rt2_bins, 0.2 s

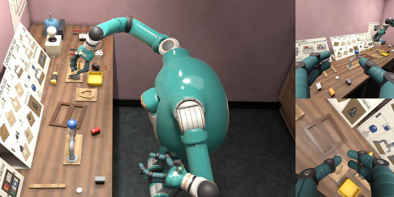R 514 -242 238, 42 5 -90, 70 -65 30, 11, tips 0 -15 145, 12 13 146, -12 13 146. L 211 451 359, 80 -60 -7, -60 -80 -4, 56, tips 0 37 146, 12 -36 146, -12 -36 146. Base. Camera 362 1263 1381, -11 -74 -66, -99 8 8

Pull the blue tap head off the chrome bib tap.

0 128 128 128 128 128 128 226 128 128 128 128 128 128 128 128 128 131 126 128 126 128 126 142 128 128 128 128 128 128 128 128 128 128 128 128
